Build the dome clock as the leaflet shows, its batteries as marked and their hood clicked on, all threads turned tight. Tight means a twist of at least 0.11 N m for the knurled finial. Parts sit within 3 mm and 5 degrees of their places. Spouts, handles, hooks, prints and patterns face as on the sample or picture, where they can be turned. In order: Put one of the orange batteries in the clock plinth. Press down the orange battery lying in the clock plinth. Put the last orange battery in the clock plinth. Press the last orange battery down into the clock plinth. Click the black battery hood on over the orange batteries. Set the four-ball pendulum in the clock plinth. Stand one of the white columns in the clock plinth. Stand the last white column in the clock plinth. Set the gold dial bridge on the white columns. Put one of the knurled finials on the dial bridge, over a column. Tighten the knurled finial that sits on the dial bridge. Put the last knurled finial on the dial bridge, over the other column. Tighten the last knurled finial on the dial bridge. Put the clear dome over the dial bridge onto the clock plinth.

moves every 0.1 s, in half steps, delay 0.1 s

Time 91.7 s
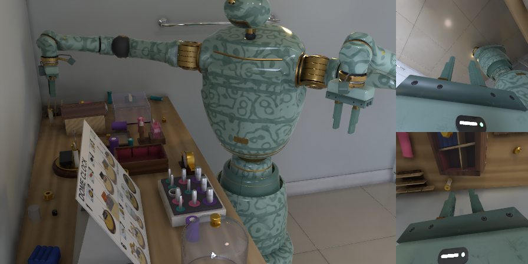C524 R349647663495600497542499409032e421601686 L601617516500600500429500571034e659589550

R492518503
hold
hold
hold
hold
hold
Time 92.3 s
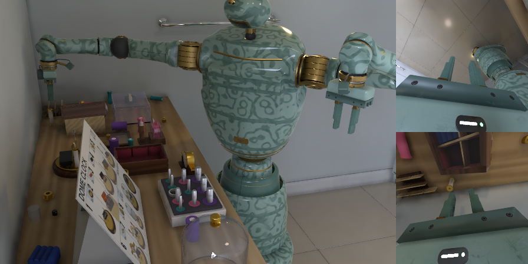C524 R347652665493600497535500406032e421601684 L601617516500600500429500571034e659589550

hold
hold
R500500500
R500500497
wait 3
R494516513500502503500
R485534524498504506500
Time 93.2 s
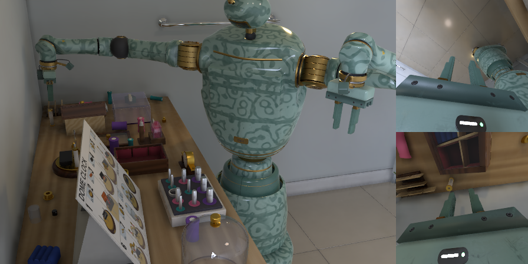C524 R347652664493600497535500406032e420601684 L601617516500600500429500571034e659589550

R480546533496504510500
R479552537495504512500
R481550531496504510500
R486544522498502506500
R492538512499502504500
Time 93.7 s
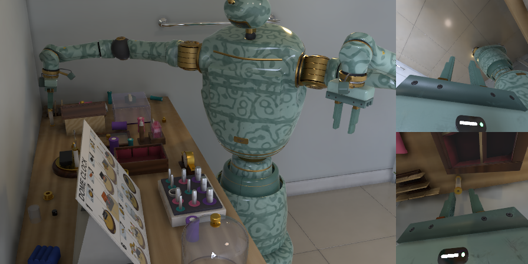C524 R342663671486599495532500405032e421603685 L601617516500600500429500571034e659589550

R498530506
R500516503
hold
hold
R500500500500500500468
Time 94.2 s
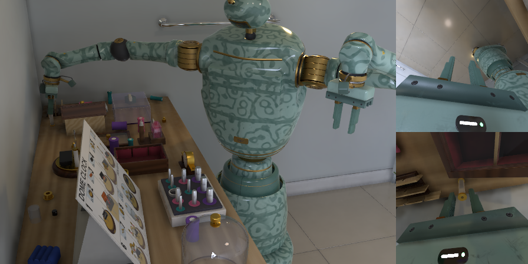C524 R340671674484598495531500405032e420603684 L601617516500600500429500571034e659589550

R502500501
hold
hold
R500498500
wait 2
R500484500
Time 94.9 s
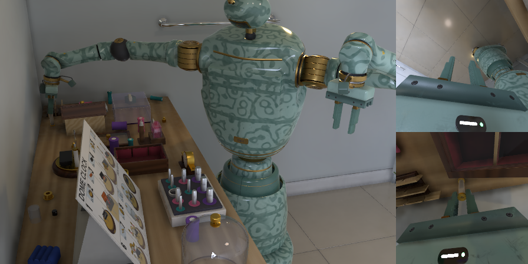C524 R341671673484599495531500405018e421603684 L601617516500600500429500571034e659589550

R500470500
R502460501
R502452501
R501434498
R503416497500498500500
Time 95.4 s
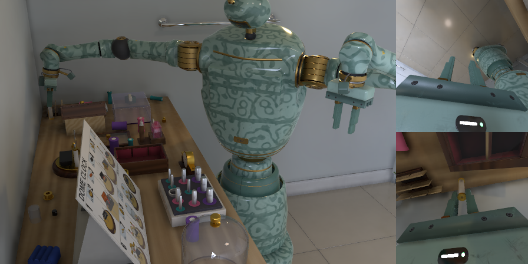C524 R341661673484598495531500405018e421602686 L601617516500600500429500571034e659588550

R509408487500490500500
R518408470500480500500
R530420447500468500500
R543436429500456500500
R551448417501448498500
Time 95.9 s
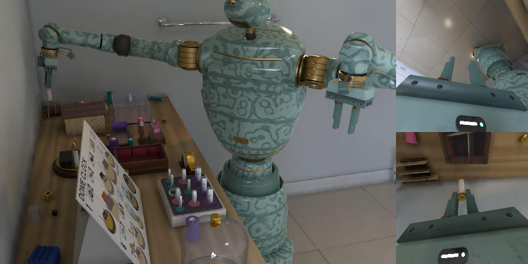C524 R345638665484598492547500412018e422600688 L601617516500600500429500571034e659588550

R555458412501444498500
R557466409498442499500
R559474408498442499500
R560478406498440499500
R560482406500440497500
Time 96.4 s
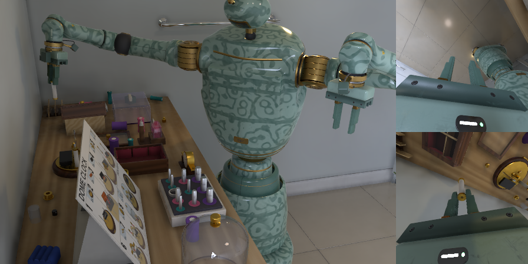C524 R360628642490598486584501446018e422599688 L601617516500600500429500571034e659588550

R560488404500440497500
R561492405500440500500
R560498406500440500500
R559502408498440499500
R557512409498440499500
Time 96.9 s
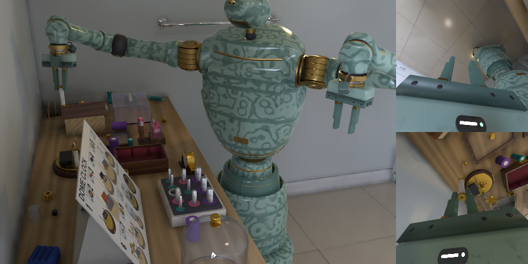C524 R376626617499599483600501499018e419598680 L601617516500600500429500571034e659588550

R556520414498444499500e487496457
R551536423500450500500e490498462
R542546439499460502500
R526548464498476499500
R510538485498490499500
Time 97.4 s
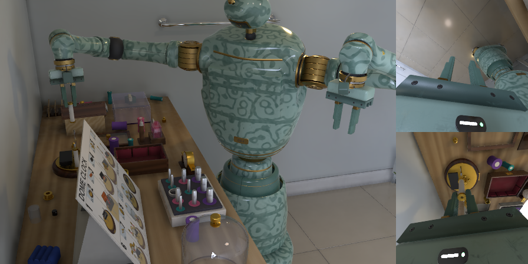C524 R389635596506599485590501543018e416599668 L601617516500600500429500571034e659589550

R501522498
hold
hold
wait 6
R500498503
hold
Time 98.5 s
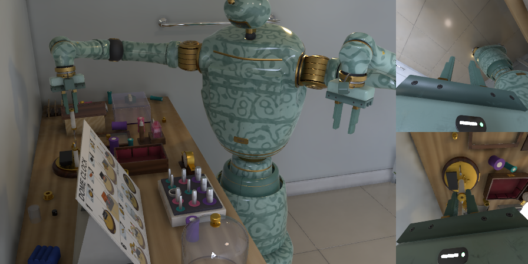C524 R389639595507599484590501545018e416600668 L601617516500600500429500571034e659589550

hold
hold
R497500513499504502500
R493500526499506502500
R495506524499506502500
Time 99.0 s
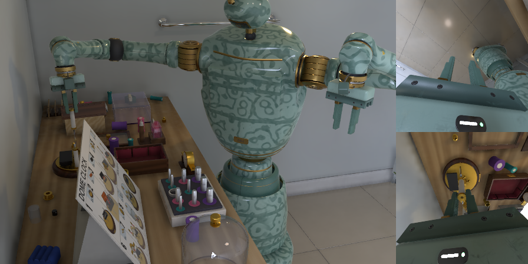C524 R389639597506598484590501543018e416600669 L601617516500600500429500571034e659589550

R498512511
R500514500
R501512496
R500508497
R499504502
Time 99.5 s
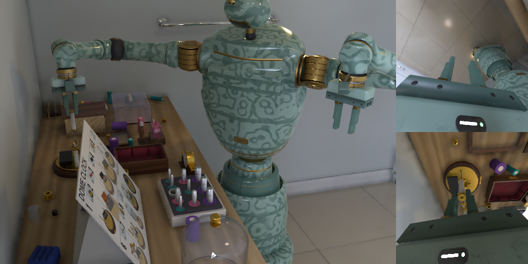C524 R388642599506598483591502541018e417600672 L601617516500600500429500571034e659589550

R500500503
R503500503
R502502501
R500504500
hold
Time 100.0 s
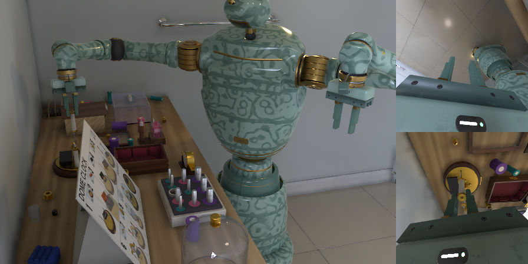C524 R388643599505598483591502541018e417600672 L601617516500600500429500571034e659589550

hold
hold
R502508501
R502522501
R500536503
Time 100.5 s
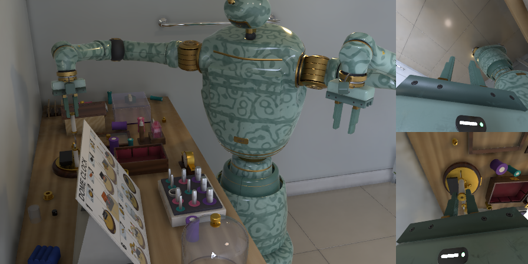C524 R388644599505598483591502541018e417601672 L601617516500600500429500571034e659589550

R499556502
R496584502
R497574500
R500550503
R500538503500502503500
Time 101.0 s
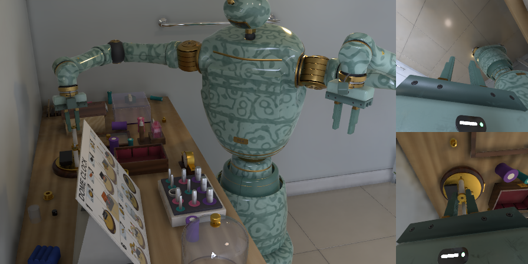C524 R388659599506598483591501541018e417603673 L601617516500600500429500571034e659589550

R500530503
R500522503500500500516
R500512503
hold
hold
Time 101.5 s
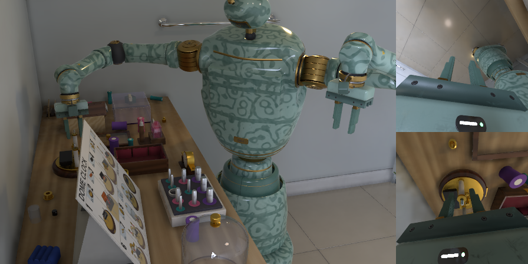C524 R388665599505598483591502541034e417604673 L601617516500600500429500571034e659589550

hold
hold
R500480500
R503458500500498500500
R514442499502488501500
R532438496502476501512
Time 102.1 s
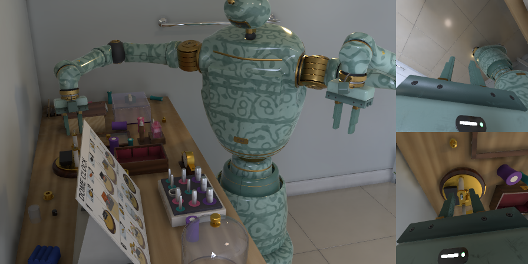C524 R389659599505598483591502542034e417603673 L601617516500600500429500571034e659589550

R555454492502456501500
R574476488503440500500
R586490487504432501500
R587494488503430503500
R587496488503430503500
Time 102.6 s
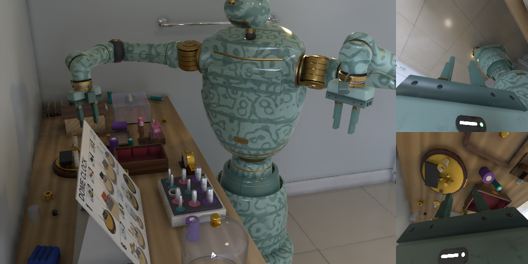C524 R406651596510599490560502580046e417602672 L601617516500600500429500571034e659589550

R584498488502432501500
R583500487502432501500e494496473
R584502486500432503500e495494466
R583502487500432503500
R584502488500432503500
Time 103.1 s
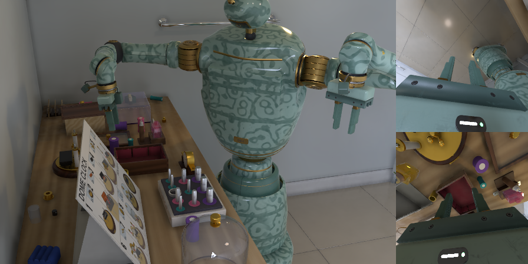C524 R429651592510599498500502600046e416602666 L601617516500600500429500571034e659588550

R581504489500432503500
R581504486499432502500
R583506484499432502500
R584506486497432503500
R584506486497432503500
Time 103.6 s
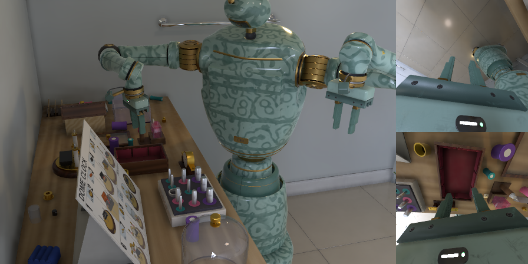C524 R451652588506600504440501580046e415602653 L601617516500600500429500571034e659588550

R581508486496432502500e508494430
R583510484497432500500
R583510484497432500500
R583510484496432499500
R581514486496432499500
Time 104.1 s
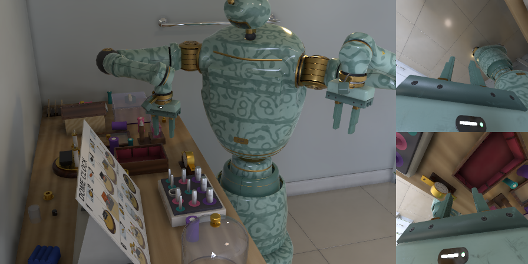C524 R473655584501600503404500528046e418602632 L601617516500600500429500571034e659589550

R583518484496432499500
R577522485496436499500
R555528489496456499500
R531530495497476497500
R511520499498492499500
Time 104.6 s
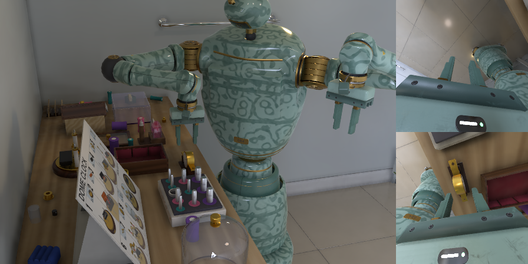C524 R492661580499600500403500475046e426603613 L601617516500600500429500571034e659589550

hold
hold
hold
hold
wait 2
R502518501500498500500
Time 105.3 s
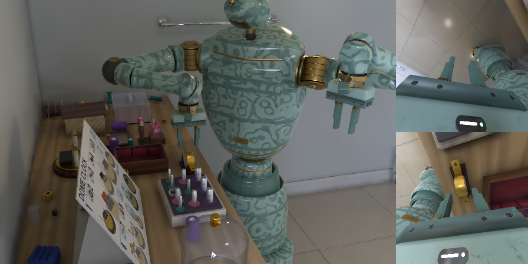C524 R492663580500600500403500474046e427605612 L601617516500600500429500571034e659589550

R502540504
R502548504500498500500
R502548504
R500542503500498500500
R502532501
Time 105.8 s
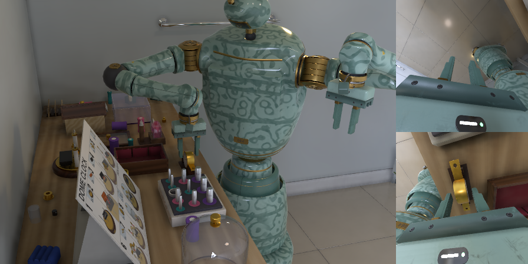C524 R493674581500600500404500472046e428610612 L601617516500600500429500571034e659589550

R500518500
hold
hold
R502498501498500499460
R502498501500500500460
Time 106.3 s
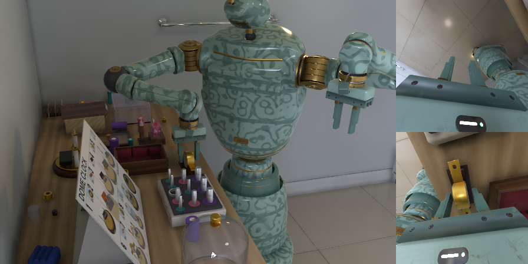C524 R493677581500600500404500472046e428613612 L601617516500600500429500571034e659589550

R500498500500500500460
hold
hold
hold
R500484503
R499468502500502500500
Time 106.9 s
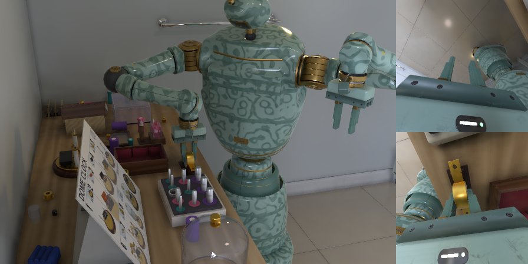C524 R493677581500600500404500472025e428613612 L601617516500600500429500571034e659589550

R492450501500508500500
R480442501500516500500
R453444502500536500500
R428450501502558501500
R416460502502566501500
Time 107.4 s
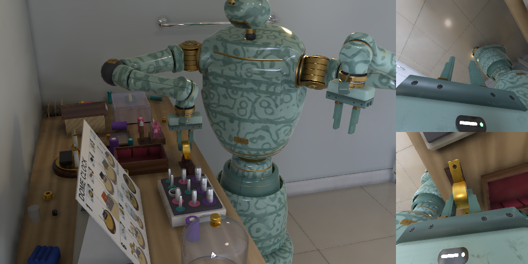C524 R488665581501600499401500486025e424607617 L601617516500600500429500571034e659589550

R416466502502566501500
R416470502502568501500
R418474500500568503500
R415474500499568502500
R416476502500566500500
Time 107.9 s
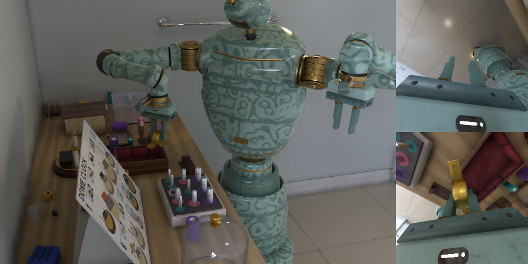C524 R465656581500600500412500547025e417603635 L601617516500600500429500571034e659589550

R416478502502568501500
R418480500502568501500
R416480499500568503500
R418482500500566503500
R416482502499568502500
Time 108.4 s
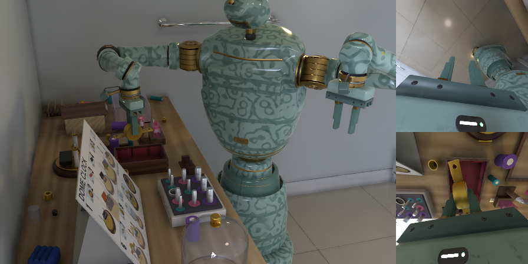C524 R442650581501600500457501590025e415602648 L601617516500600500429500571034e659589550

R416484502500566500500
R416486502502566501500
R418486500502566501500
R418488500500568503500
R416490502500568503500
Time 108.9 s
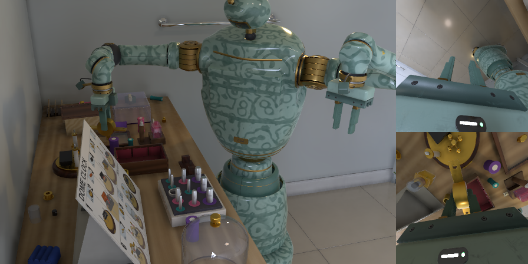C524 R419646581501600500519500598025e415601653 L601617516500600500429500571034e659589550

R416492502500566503500
R416492499500566500500
R416494499500568500500e502492486
R416498499500568503500
R418506500500568503500
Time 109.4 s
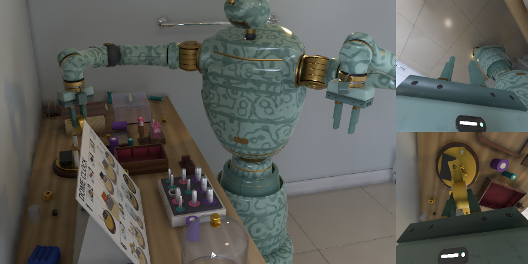C524 R397644582501600500574500568025e415601651 L601617516500600500429500571034e659589550

R423514500500562503500
R448524499502542501500
R473530500502520501500
R490520499499508502500
hold
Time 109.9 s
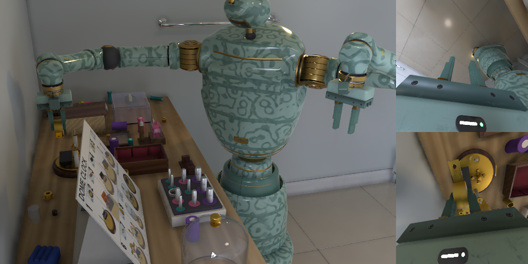C524 R380649582500600500596500528025e415602645 L601617516500600500429500571034e659588550

hold
hold
hold
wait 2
R515500505
R531504511502498501500
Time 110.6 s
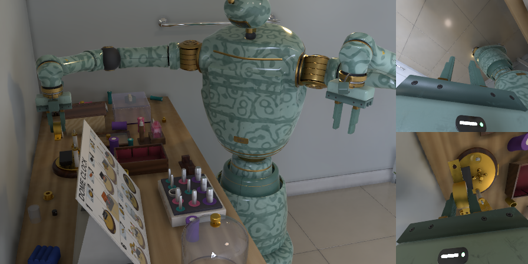C524 R380650582500600500596501527025e415603645 L601617516500600500429500571034e659588550

R542506515
R548508515502500501500
R542508513
R532508509500500500500
R519508506
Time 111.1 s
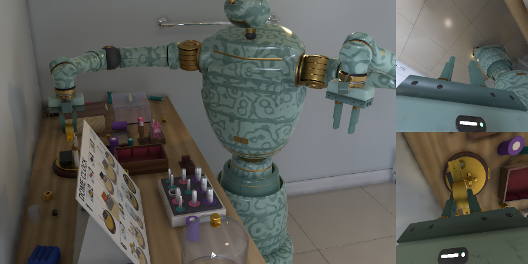C524 R390652585498600501596502527025e415604653 L601617516500600500429500571034e659588550

R507512504
R501512498
R500510497
R498506499
R499502502
